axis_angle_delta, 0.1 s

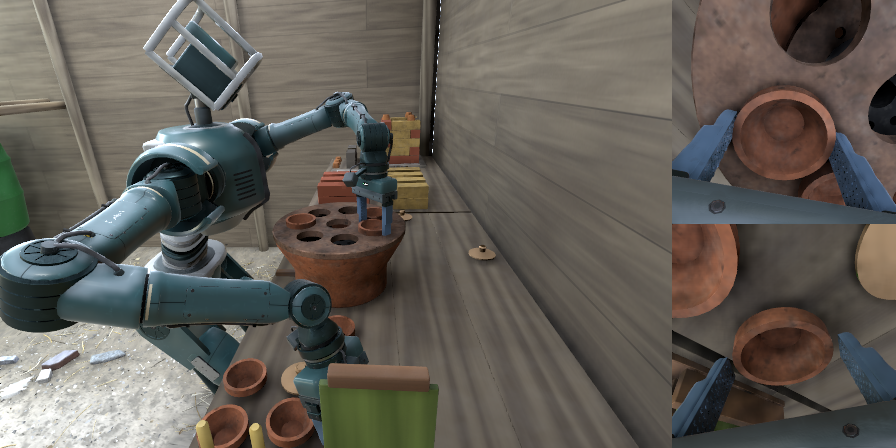R 400 -471 38, 32 -19 -93, 51 86 0, 88. L 433 -47 190, 0 -1 -100, -64 76 -1, 77. Base. Camera 429 -852 527, -10 92 -38, 99 9 -5

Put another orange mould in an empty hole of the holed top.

right position: 0.1 -0.1 -0.4; gripper: 4.8
left position: 0.0 0.0 -0.1; rotation: -0.36 -0.85 -0.38 0.1; gripper: 8.7
base: 0.0 0.0 0.0
